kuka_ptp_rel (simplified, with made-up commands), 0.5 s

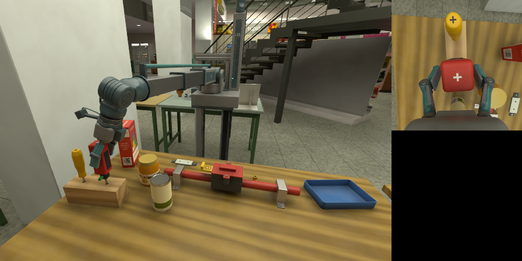R joints 6 93 259 269 -22 -88 -102, 1044 -181 173, 5 -38 -92, -99 -12 0, 67. Torso joints 700. Base. Camera 1471 239 485, -89 -23 -39, -24 97 0

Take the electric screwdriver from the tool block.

PTP_REL {A1 3.79, A2 1.25, A3 10.1, A4 9.9, A5 16.21, A6 -5.13, A7 -3.39}
